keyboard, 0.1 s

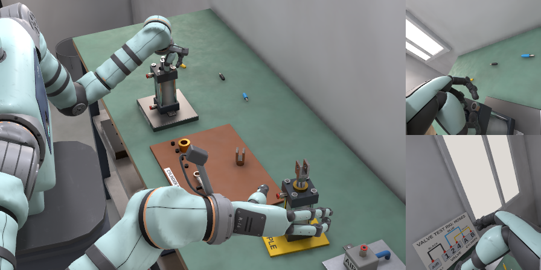R 113 575 566, 56 39 73, 80 -4 -59, 81, tips 13 -10 103, 18 89 104, 3 90 105. L -113 903 1452, 0 100 0, -19 0 -98, 6, tips 6 -26 90, 24 -52 91, 6 -37 62. Base. Camera 1066, -2 62 78, 100 3 0

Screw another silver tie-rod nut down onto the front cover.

L> z3 thumb 2 0 0 index -1 0 0
